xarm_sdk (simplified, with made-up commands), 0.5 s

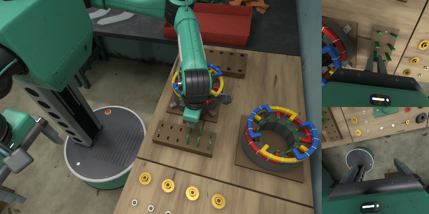R 373 -397 360, 0 0 -100, 0 -100 0, 110. L 610 -65 104, -1 -1 -100, 2 -100 1, 12. Base. Camera 679 -437 729, -26 53 -81, 94 32 -9
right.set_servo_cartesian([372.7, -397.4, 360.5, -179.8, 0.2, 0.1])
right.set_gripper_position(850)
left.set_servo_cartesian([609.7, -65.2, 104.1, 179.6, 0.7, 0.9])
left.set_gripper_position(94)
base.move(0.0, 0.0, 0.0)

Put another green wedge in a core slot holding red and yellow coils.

right.set_servo_cartesian([372.4, -397.7, 360.5, -179.9, 0.1, 0.1])
left.set_servo_cartesian([603.7, -44.0, 213.1, 179.6, 0.6, -5.2])
left.set_gripper_position(56)
